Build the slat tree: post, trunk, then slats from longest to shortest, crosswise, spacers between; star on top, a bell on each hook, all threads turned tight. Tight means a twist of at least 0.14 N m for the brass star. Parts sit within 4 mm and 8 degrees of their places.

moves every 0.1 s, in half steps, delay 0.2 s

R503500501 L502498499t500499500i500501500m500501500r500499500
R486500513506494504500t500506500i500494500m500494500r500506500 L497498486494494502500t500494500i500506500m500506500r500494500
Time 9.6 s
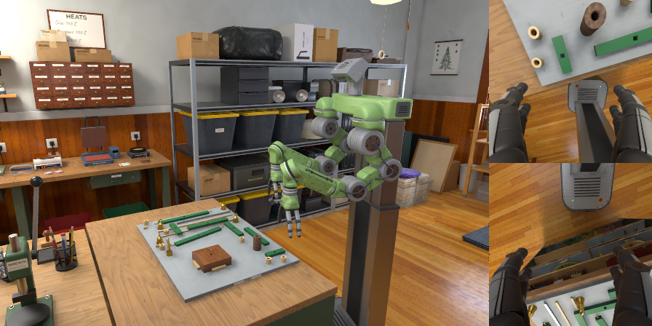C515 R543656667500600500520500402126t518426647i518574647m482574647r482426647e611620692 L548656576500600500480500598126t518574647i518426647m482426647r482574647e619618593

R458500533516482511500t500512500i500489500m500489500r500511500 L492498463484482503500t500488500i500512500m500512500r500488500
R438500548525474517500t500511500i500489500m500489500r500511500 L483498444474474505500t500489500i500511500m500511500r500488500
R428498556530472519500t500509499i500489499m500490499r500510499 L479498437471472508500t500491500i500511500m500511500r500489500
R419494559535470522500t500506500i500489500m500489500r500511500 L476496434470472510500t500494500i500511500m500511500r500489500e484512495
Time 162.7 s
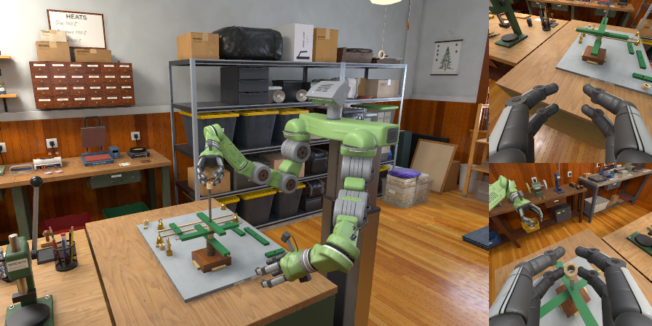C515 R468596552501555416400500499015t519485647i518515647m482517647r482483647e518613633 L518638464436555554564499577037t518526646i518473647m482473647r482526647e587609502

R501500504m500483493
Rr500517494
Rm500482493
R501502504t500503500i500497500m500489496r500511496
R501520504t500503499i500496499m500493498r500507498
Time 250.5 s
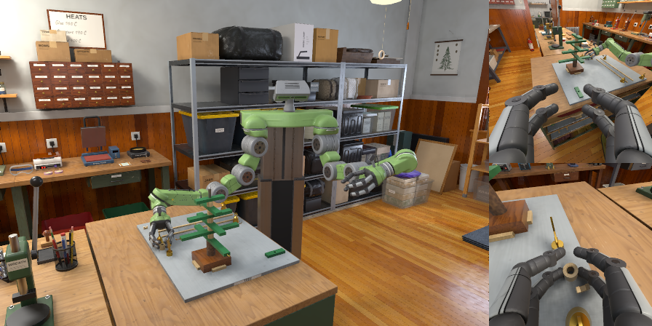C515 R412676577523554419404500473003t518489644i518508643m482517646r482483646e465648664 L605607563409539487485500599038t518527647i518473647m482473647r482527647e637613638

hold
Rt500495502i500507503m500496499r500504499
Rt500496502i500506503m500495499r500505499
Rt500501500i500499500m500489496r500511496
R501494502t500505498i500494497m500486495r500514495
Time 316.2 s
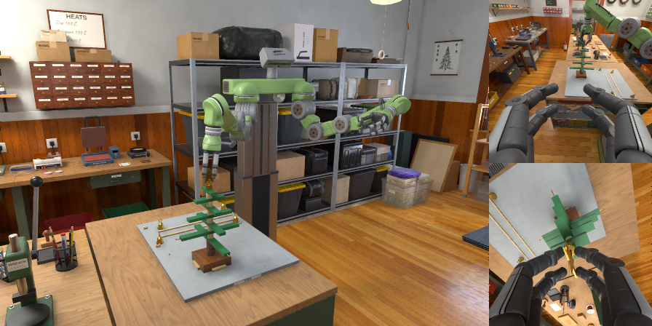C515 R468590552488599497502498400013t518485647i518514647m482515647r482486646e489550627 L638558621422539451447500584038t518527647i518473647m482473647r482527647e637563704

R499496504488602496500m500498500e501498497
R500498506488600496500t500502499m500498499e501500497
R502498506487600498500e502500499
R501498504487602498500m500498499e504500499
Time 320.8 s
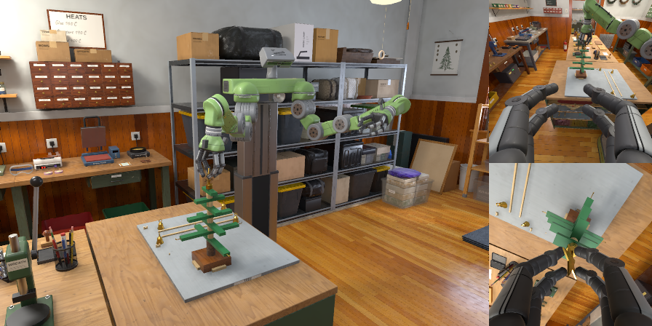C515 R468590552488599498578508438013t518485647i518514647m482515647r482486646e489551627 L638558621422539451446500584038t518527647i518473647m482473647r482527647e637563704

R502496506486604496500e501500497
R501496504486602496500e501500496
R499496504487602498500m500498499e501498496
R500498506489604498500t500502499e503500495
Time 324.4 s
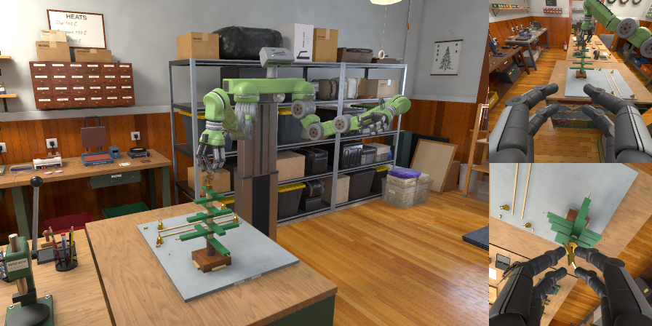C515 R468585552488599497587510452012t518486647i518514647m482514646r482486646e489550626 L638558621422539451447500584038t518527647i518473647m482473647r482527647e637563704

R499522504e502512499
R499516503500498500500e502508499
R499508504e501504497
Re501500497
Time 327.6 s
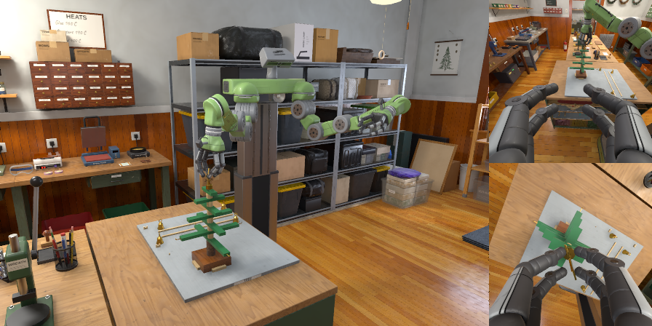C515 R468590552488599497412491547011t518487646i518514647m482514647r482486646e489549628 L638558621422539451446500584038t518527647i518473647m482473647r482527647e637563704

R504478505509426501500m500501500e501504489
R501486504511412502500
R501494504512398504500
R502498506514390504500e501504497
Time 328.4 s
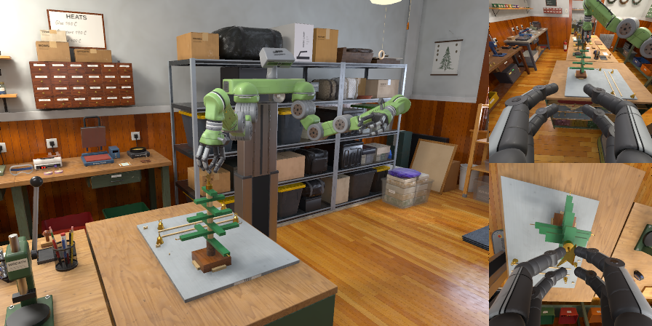C515 R468585553488599497443491418012t518486646i518514647m482513646r482486646e489551626 L638558621422539451447500584038t518527647i518473647m482473647r482527647e637563704

R501498504514390504500e503498495
R503498503514390504500e502496499 Le503500497
R502498506513390502500
R502498506513390502500e501500497 Le503502497
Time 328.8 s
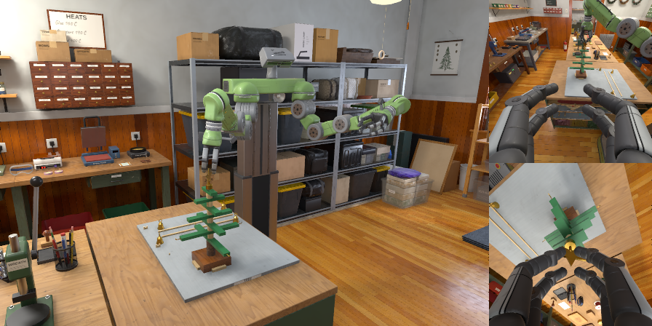C515 R468585553488599498521500402012t518486646i518514647m482513646r482486646e489550626 L638558621422539451446500584038t518527647i518473647m482473647r482527647e637563704

R502496506512390504500e501498497
R502496506512388504500e503500497
R502500506513394502500e501500496
R499508504509432501500
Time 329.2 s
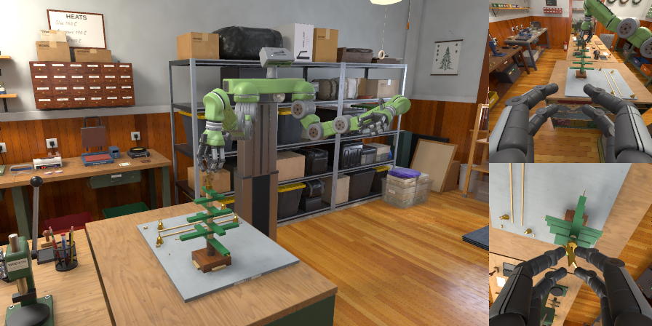C515 R468585553488599497586509450012t518486646i518514647m482513646r482486646e489550626 L638558621422539451446500584038t518527647i518473647m482473647r482527647e637564704

R497518503503470501500
R497522503
R499518504
R500510506
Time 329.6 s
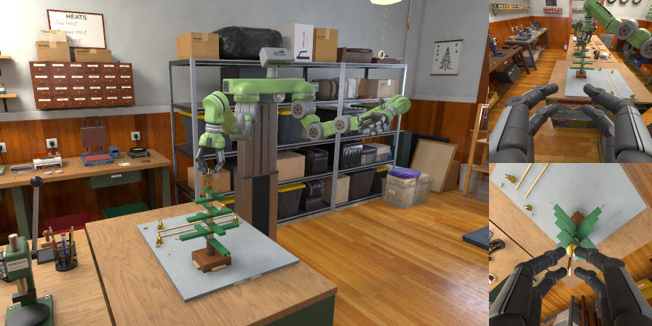C515 R468589552488599497597511480012t518486646i518514647m482513646r482486646e489554626 L638558621422539451446500584038t518527647i518473647m482473647r482527647e637564704

hold
hold
hold
R501498504496534499500
R501498504491570499500
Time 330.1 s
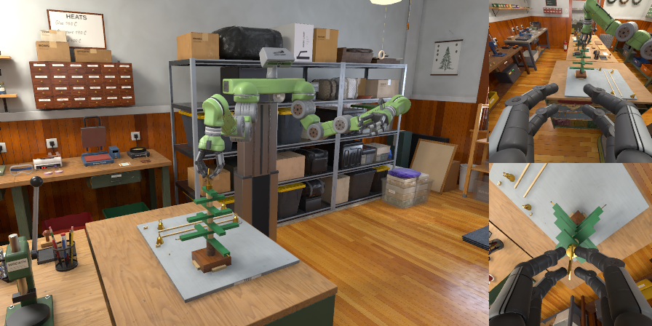C515 R468590553488599497597511480012t518486646i518514647m482513646r482486646e489555626 L638558621422539451446500584038t518527647i518473647m482473647r482527647e637564704

R501498504490584497500
R502498506490586497500
R502496506489586498500e503490501
R501496504489586498500t500501500e501500497
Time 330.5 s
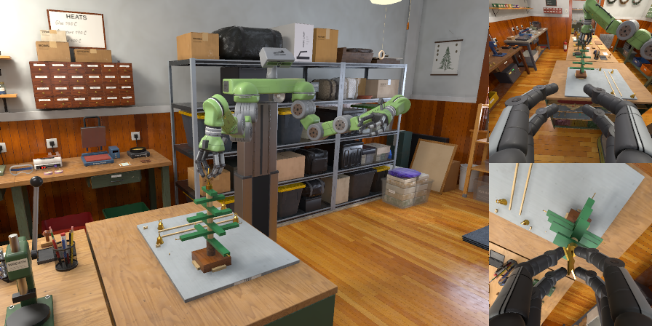C515 R468590552488599498577508436012t518485646i518514647m482514646r482486646e489551627 L638558621422539451447500584038t518527647i518473647m482473647r482527647e637564704

R501498504489586498500
R499496504490580497500m500499500e502494499
R502498506493550498500t500501500
hold
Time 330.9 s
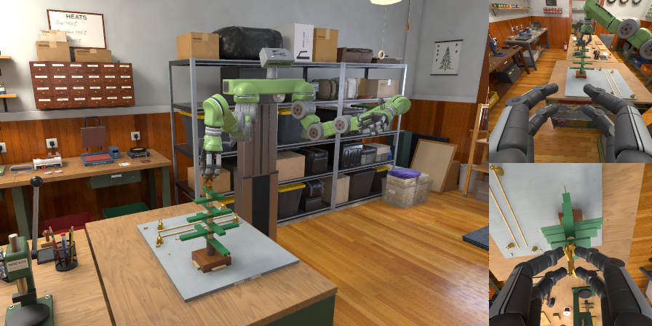C515 R468590552488599497524500403012t518485647i518514647m482515647r482486646e489550627 L638558621422539451446500584038t518527647i518473647m482473647r482527647e637564703

Rt500502500
R499498504500500500500m500497499
hold
Rt500503499m500496499
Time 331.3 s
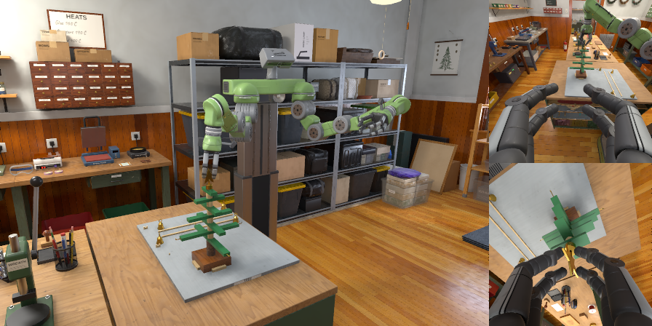C515 R468590553488599497510498400013t518485647i518514647m482516647r482486646e489550628 L638558621422539451446500584038t518527647i518473647m482473647r482527647e637564703

R501498504500502500500
R501498504498516501500t501503499m500495499
R501498504496528499500e503504497 Le503496497
R502498506497520499500m500495498
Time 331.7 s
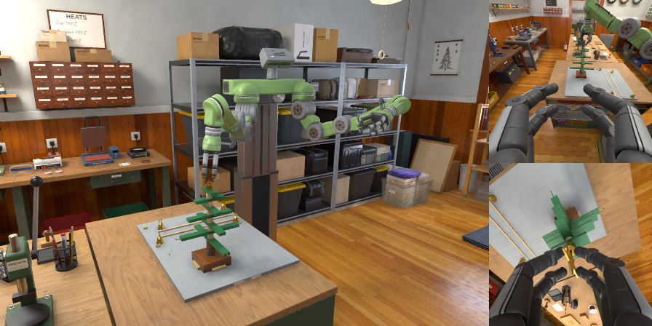C515 R468590553488599497508498400013t518485647i518514647m482516647r482486646e489550627 L638558621422539451446500584038t518527647i518473647m482473647r482527647e637564703

R500498506500508500500m500494498
Rt500504498
R501498504m500494497
Rm500493497
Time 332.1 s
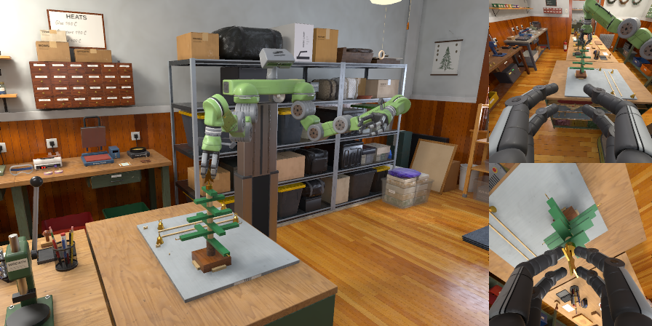C515 R468590553488599498496497400013t519485647i518514647m482516647r482486646e489550627 L638558621422539451446500584038t518527647i518473647m482473647r482527647e637564704

hold
R502498506498502501500
R502496506497510499500t500505499m500493498
R501496504497518499500t500505498
R499498504497514499500m500492497
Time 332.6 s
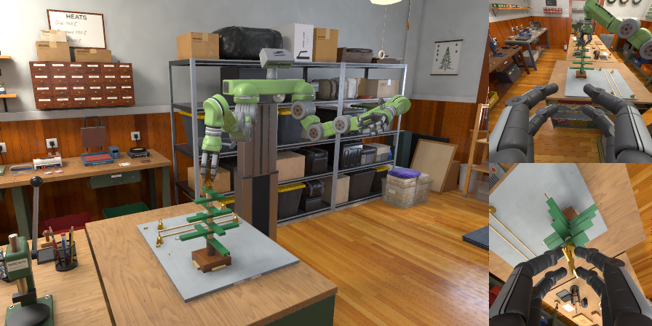C515 R468590553488599497493497400013t519485647i518514647m482515647r482486646e489550628 L638558621422539451447500584038t518527647i518473647m482473647r482527647e637564704

R500498506498506501500m500492497
Rt500506498
Rm500491497
R501496504500502500500
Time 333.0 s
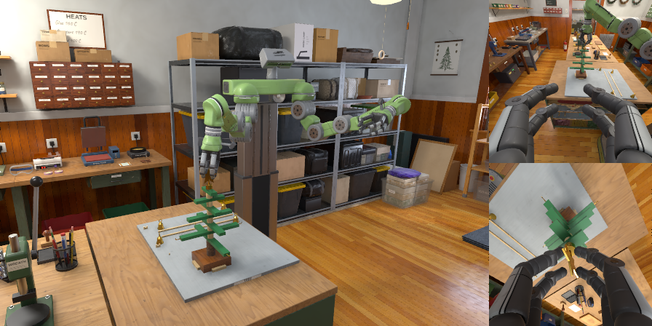C515 R468590553488599497488495401013t518485647i518514647m482515647r482486646e489550628 L638558621422539451446500584038t518527647i518473647m482473647r482527647e637564704

R501496504500508500500
R501498504498512501500t500506498
R500498506498510501500m500490497
Rt500507498
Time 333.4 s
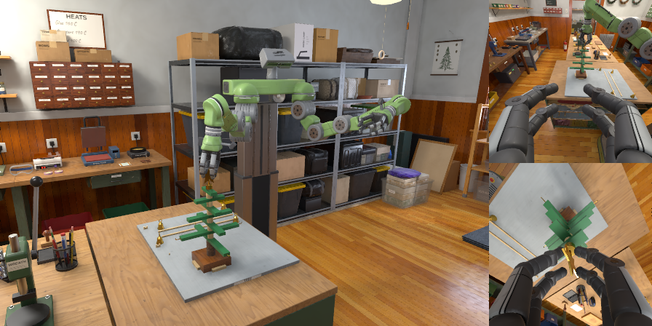C515 R468590552488599498485496401013t518485647i518514647m482515647r482486646e489550628 L638558621422539451446500584038t518527647i518473647m482473647r482527647e637564704

hold
Rm500489496
R501498504t500507497
R501498504497508499500
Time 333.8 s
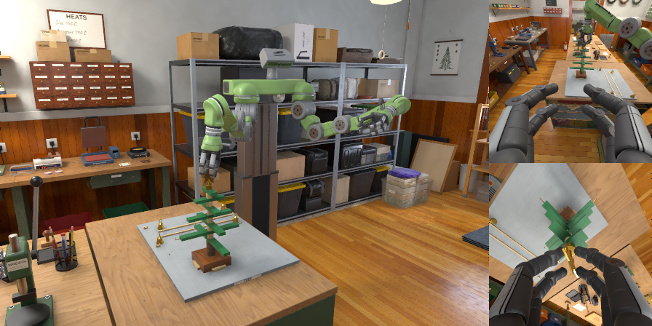C515 R468590553488599497482495402012t518486647i518514647m482516647r482486646e489550628 L638558621422539451446500584038t518527647i518473647m482473647r482527647e637564704

R501498504497512499500
R501496504500510500500m500488496
Re502508493
Rt501507497
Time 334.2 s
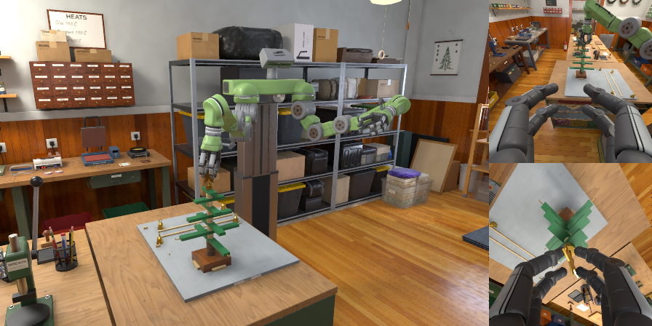C515 R468590552488599497477495403012t518485647i518514647m482515647r482486646e489549628 L638558621422539451446500584038t518527647i518473647m482473647r482527647e637564704

Rm500488495
R500498506498502501500
R500498506497508499500e501508496 Le503496497
R500496506497512499500
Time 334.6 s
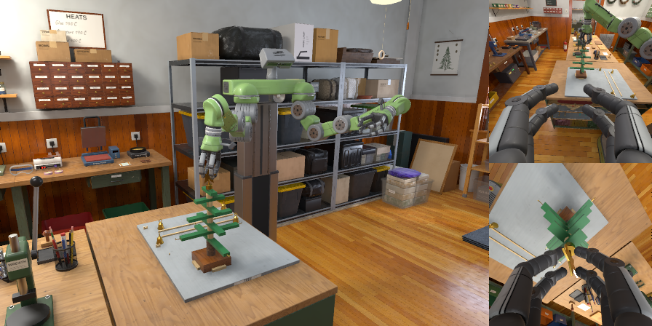C515 R468590552488599498477495403012t519485647i518514647m482514647r482486646e489550627 L638558621422539451447500584038t518527647i518473647m482473647r482527647e637564704

R501496504498510501500
Rt500508497
R502496506
hold
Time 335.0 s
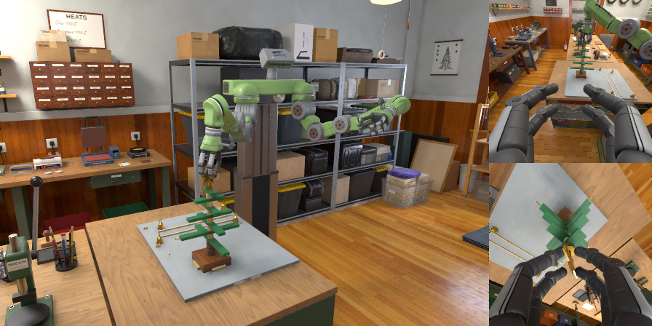C515 R468590552488599497471494404012t519486647i518514647m482514647r482486646e489551627 L638558621422539451446500584038t518527647i518473647m482473647r482527647e637564704

hold
Rt500504498i500503500m500492496r500497501
Rt500500498i500507500m500496496r500493500
Rt500499498m500497497
Rt499499498m500498497
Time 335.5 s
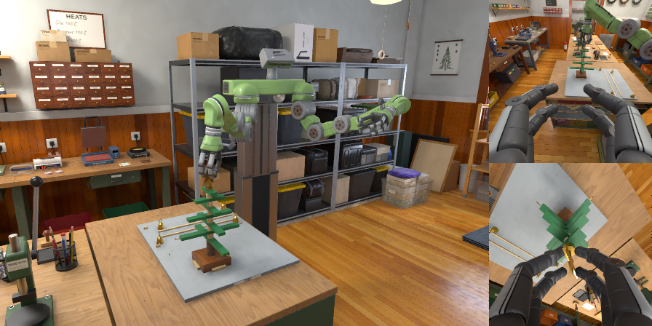C515 R468590553488599497471494404014t519485646i518515647m482514646r482485647e489551628 L638558621422539451446500584038t518527647i518473647m482473647r482527647e637564704

Rt499499499m500499498
Rt500499500m500501499
Rt500499500m500501500
Rt500498501m500502501
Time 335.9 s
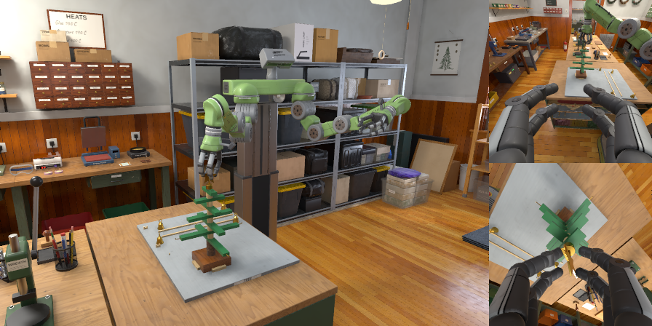C515 R468590552488599497471493405022t518482645i518520647m482515644r482480646e489551628 L638558621422539451447500584038t518527647i518473647m482473647r482527647e637564704

Rm500502501
Rt500498501m500503501
Rm500503502
hold
Rm500502501
R502492506
R506474504
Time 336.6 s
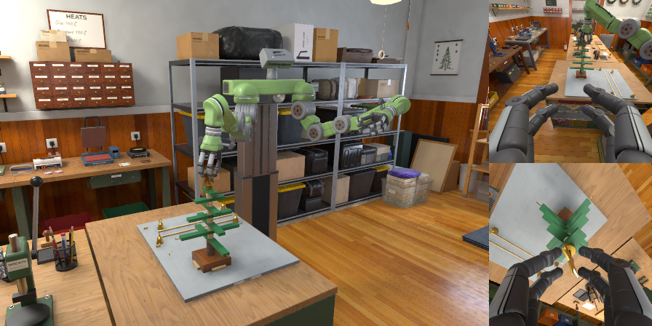C515 R468590553488599497471493405025t518480646i518521647m482520647r482479646e489551628 L638558621422539451447500584038t518527647i518473647m482473647r482527647e637564704

R518462502e509478489 Le503496497
R542468494e521482482
R561482488e532488481
R563490485
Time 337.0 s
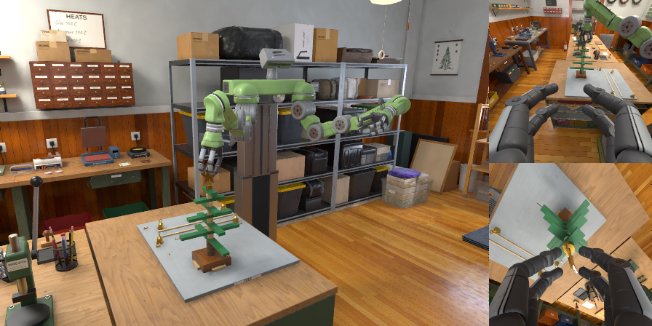C515 R469586552488599497471493405025t518480646i518521647m482521647r482479646e490548627 L638558621422539451447500585038t518527647i518473647m482473647r482527647e637564704

R541494490496496501500t500495501i500504500m500504500r500496500
R497494499489490504500i500505500m500505500r500495500
R451498510481484506500
R414500521477478508500e465568533 Le503496497
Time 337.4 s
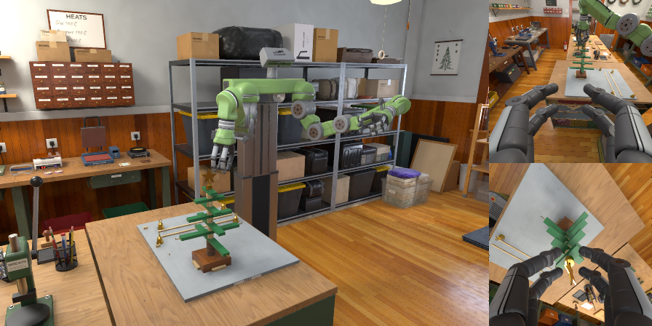C515 R480583549487599496472493404027t518479646i518521647m482521647r482479646e496546625 L638558621422539451446500584038t518527647i518473647m482473647r482527647e637563704

R397506526479474507500
R394522530492472503500
R401538531508472499500
R408554535522474497500
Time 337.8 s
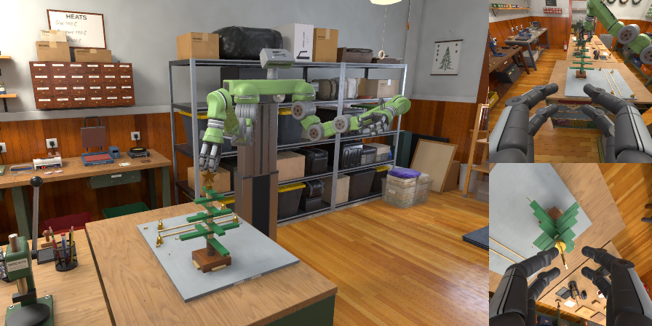C515 R462585552484596478490476403035t518475647i518525647m482525647r482475646e486562632 L637558622422539451447500585038t518527647i518473647m482473647r482527647e636563704

R417562536526474495500
R424568543523476499500
R429570547515478501500
R434576554509478501500
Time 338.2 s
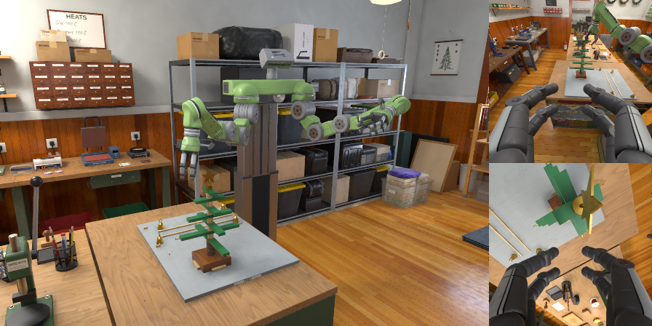C515 R445595558490599489507489401035t518475647i518525647m482526647r482475646e477562632 L638558621422539451446500584038t518527647i518473647m482473647r482527647e637563704

R439578557504480501500
R445582555501480502500
R450586553501480504500
R455590553501482504500
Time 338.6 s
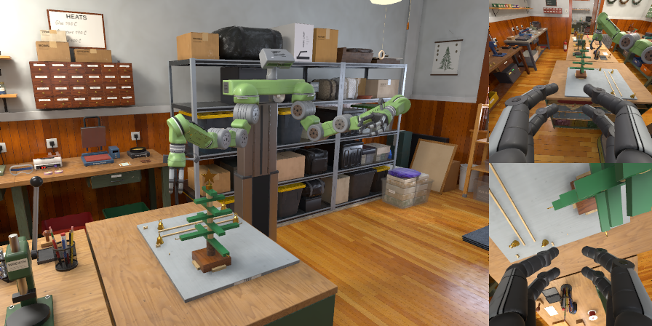C515 R429614570491600495525497403035t518475647i518525647m482526647r482475646e468577639 L638558621422539451447500584038t518527647i518473647m482473647r482527647e637563704

R458590552501484504500
R463592553499484503500
R467594553499484503500
R469594553501484504500
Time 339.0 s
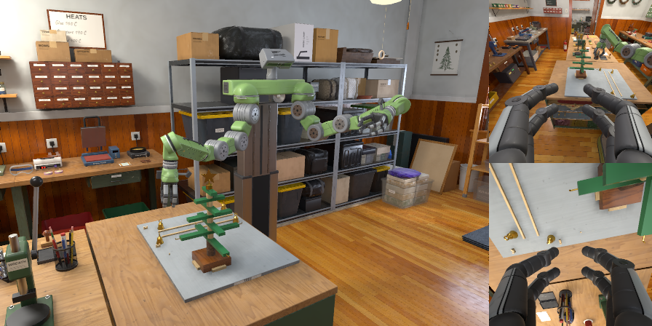C515 R420631579490599495537499407035t518475647i518525647m482526647r482475646e467589645 L638558621422539451447500584038t518527647i518473647m482473647r482527647e637563704

R471594550501486504500
R472592548499486504500
R476584542499488503500
R486566528
